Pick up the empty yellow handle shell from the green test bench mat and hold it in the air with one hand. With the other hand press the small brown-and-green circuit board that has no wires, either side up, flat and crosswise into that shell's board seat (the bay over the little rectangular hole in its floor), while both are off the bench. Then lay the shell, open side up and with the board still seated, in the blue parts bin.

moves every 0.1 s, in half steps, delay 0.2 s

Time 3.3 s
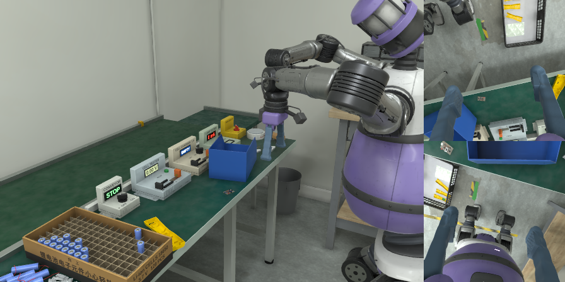C521 R563609588500600500550500587100e620552645 L551611507500600500450500413100e578546432

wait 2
L496500498
L491498493502498500500
L483496490504496500500e507508491
L477496485504496502500e511506489
L474496483504496502500e512512485
L468496478506496503500e510522483
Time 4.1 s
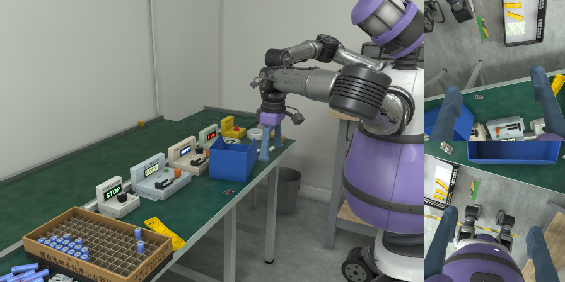C521 R563609588500600500550500587100e620552645 L547610505499600502452502412100e579548430

L465498474508494503500e512526481
L461500470508494501500e512528481
L459502467508496501500e510534481
L459506467508496501500
L458510465508496501500e506538485
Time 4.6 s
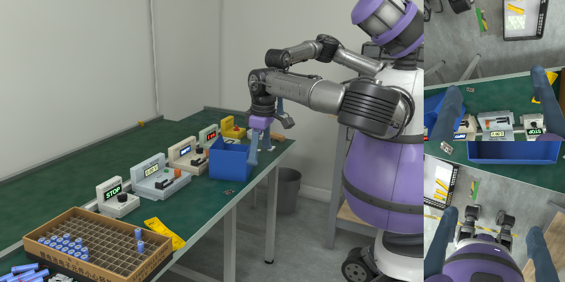C521 R563609588500600500550500587100e620552645 L536610496498599511456509411100e582556425

L458516465508498501500e504544486
L457520469508500501500e499546490
L459524471506502499500e492544495
L458526475506504499500e488546499
L458530481506506499500e484546502
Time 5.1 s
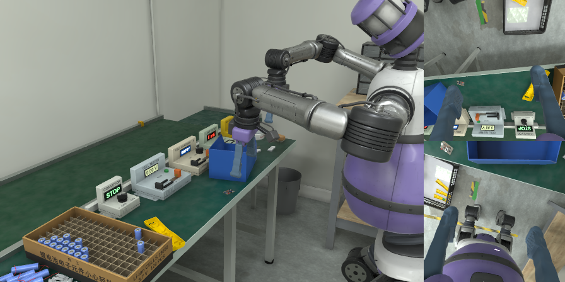C521 R563609588500600500550500587100e620552645 L524615488499598519456516411100e582568421

L459532487504508498500e477542508
L461532492502510500500e472538513
L460532498500512500500e472538517
Re500498498 L462530502498514500500e468530521
L461526504496514500500e468520521
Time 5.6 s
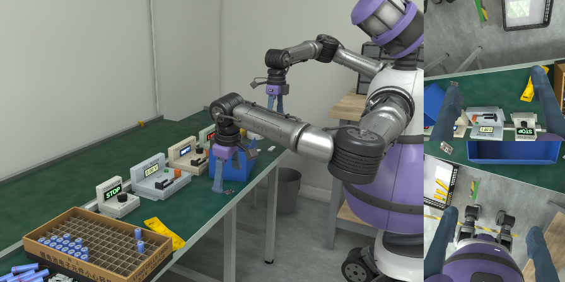C521 R563609588500600500550500587100e620552645 L513624485502598522448520417100e576580424

L459520506496516502500e463514526
Re500498498 L461516506494516501500e467506527
L463510506492516503500e467500525
L465504504489516505500e471498525
L468502502490514503500e471492525
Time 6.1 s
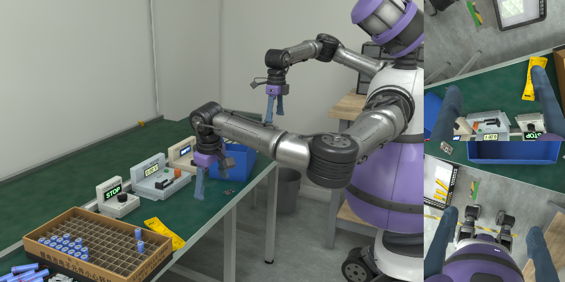C521 R563609588500600500550500587100e620551645 L502628487504599516436515425100e566583432

L468498500490512503500e475486523
Re500506502 L470492499489512505500e479484522
L474490497489510505500e482486520
Re500504500 L476488495489508505500e486486517
L480488496492508503500e488484515
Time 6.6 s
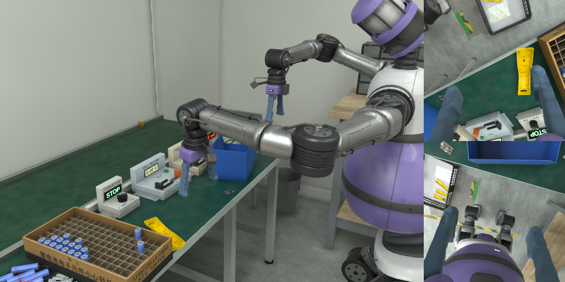C521 R563609588500600500550500587100e620552645 L494627486502600506427506431100e560580438

L483488494494506503500e491490511
L486492496494504503500e493492509
L492494497496502502500e497488506
L496496498e496496504
L498498500e500498502
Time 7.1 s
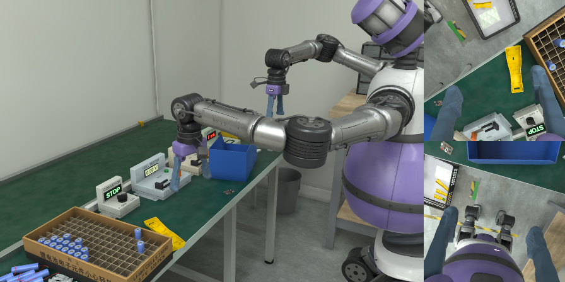C521 R563609588500600500550500587100e620552645 L491624485500600500424500434100e557576441

Le500498500
hold
hold
R498502504500518500464 L487524494500502500464
R495502508502536502500 L473550489500504500500
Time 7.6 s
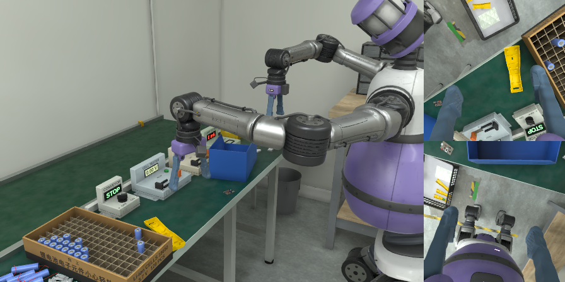C521 R563609588500600500550500587100e620552645 L490624485500600500424500434100e557576441

R491502511502546502500 L465570488500504500500
R491502513502554502500 L465578488500504500500
R490502515502562502500 L471582491500504502500
R490502515502566500500 L479580492500504502500
R490502515502568500500 L485572494500504502500
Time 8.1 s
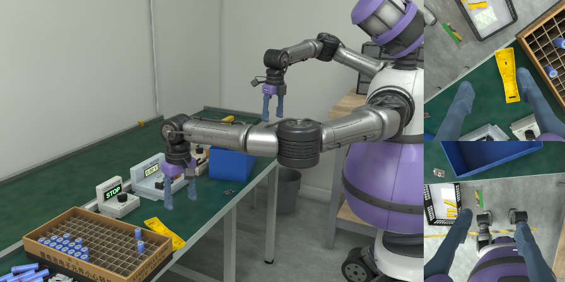C521 R561609591499600502584500555064e620550645 L482643482501600500422501437064e553581447

R492502513504564500500e503484490 L490560497
R495500509502540500500 L496534500
L498510498
L500500500
hold
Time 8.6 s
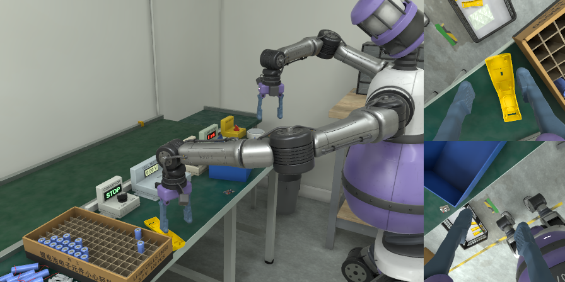C521 R559610594500600504599500514064e620548643 L480656481500600500421500439064e552585449

L498504500500502500493
L490522497
L484542496e490510521
L486550498500502500500e489512523
L492548499
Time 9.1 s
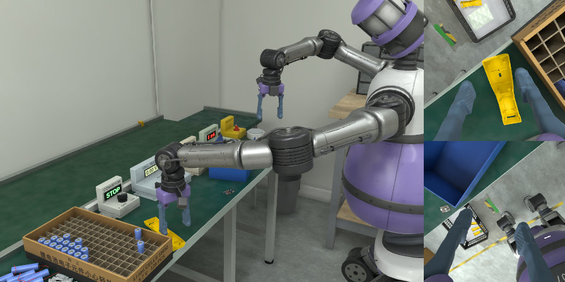C521 R559610594500600504599500514064e621548643 L478660481500600500420500440057e550587452

L496542498
L498532500
L500516500
L500504500
hold
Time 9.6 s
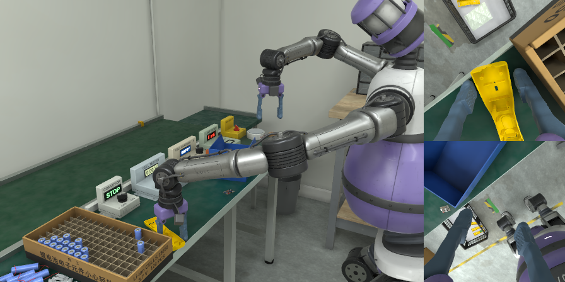C521 R559610594500600504599500514064e620547643 L477670481500600500420500440057e549591455

L500502500500500500490
L500502500500500500490
L500502500500500500490
hold
L500502500500500500490
L500502500500500500460
L500502500500500500490
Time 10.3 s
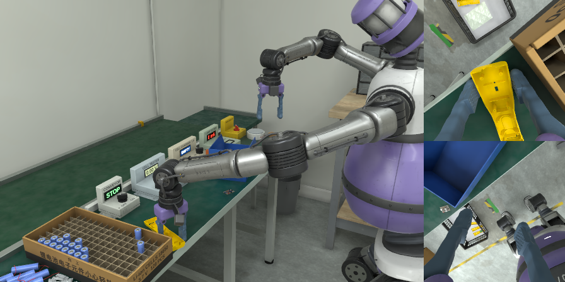C521 R559610594500600504599500514064e620547643 L477670481500600500420500440047e549591455

L500502500500500500490
L500502500500500500490
L500502500500500500490
L500502500500500500490
hold
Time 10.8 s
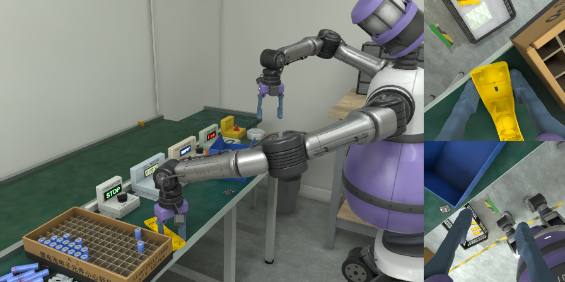C521 R559610594500600504599500514064e620547643 L477670481500600500420500440043e549591455

hold
R498502504502516500500 L502474502
R495502508502534500500 L505446509
R495500509502546500500 L512428519
R493500511502554500500 L521424532
R491502513504560500500 L526426541500504498500
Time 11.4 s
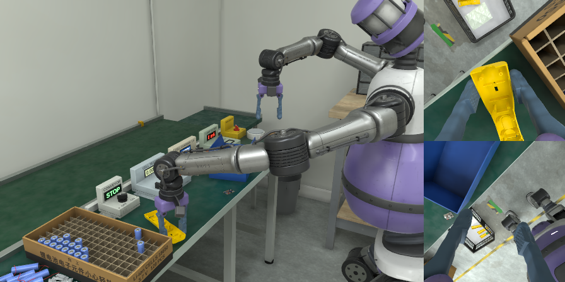C521 R558610596501600505599500486064e620547642 L479658484499600500420499440043e550587452

R491502513504562498500 L531428548500510498500e503472490
R492502515502564498500 L534432554500512500500e503472492
R492502515502566498500 L538436561500514500500e500478500
R490502515502566498500 L541444565500514498500e497482506
R491502513502566498500 L543454569500514498500
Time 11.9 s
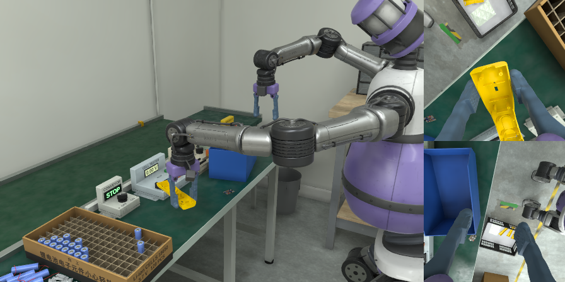C521 R556610599506600506577499436064e619546639 L487641497499600500415499447043e552580449

R491502513502566498500e497494490 L544464573500514500500
R490502515502566498500e497494490 L548470576500514500500
R490502515502568498500e497500494 L550478578500514498500
R492502513500568496500e498502496 L549484580500512498500
R492504513500566496500 L549490580500512500500
